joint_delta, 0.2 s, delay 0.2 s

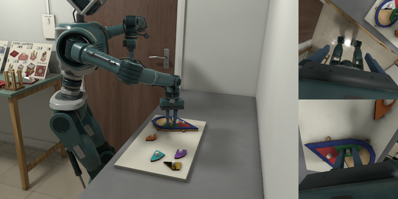R joints 78 41 -100 91 -100 73 136, 481 -207 51, 0 0 -100, -99 -11 0, 24. L joints 103 27 -80 127 -71 96 -78, 283 57 301, 0 0 -100, 0 -100 0, 110. Torso joints 431. Base. Camera 319 -1470 607, 4 94 -33, 100 -4 2

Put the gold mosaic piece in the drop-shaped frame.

R514510506514509515492499 B500500500
